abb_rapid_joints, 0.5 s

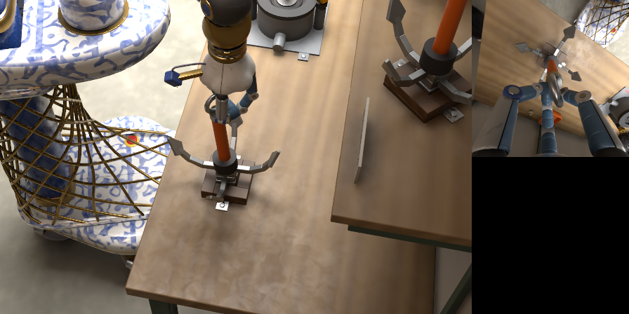R joints 62 30 1 74 -1 76 -131, 310 -459 220, 0 -1 -100, 35 94 -1, 2, tips 0 -10 144, -4 8 138, -7 -3 141. Torso joints 526. Base. Camera 223 -1198 1127, 8 58 -81, 99 -13 0
MoveAbsJ [61.8,29.6,0.7,73.8,-0.6,76.3,-130.9], vmax, fine, tool0;
g_MoveTo 2.0;
Set_thumb [0.0,-10.2,143.7];
Set_index [-4.1,8.3,137.7];
Set_middle [-6.9,-3.0,140.7];
Set_torso [526.3];
Set_base [0.0,0.0,0.0];

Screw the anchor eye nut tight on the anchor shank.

MoveAbsJ [60.6,29.7,-1.2,73.8,0.2,76.3,-122.2], vmax, fine, tool0;
g_MoveTo 5.1;
Set_thumb [0.0,-10.1,147.2];
Set_index [9.6,5.7,146.9];
Set_middle [-9.5,5.3,147.0];
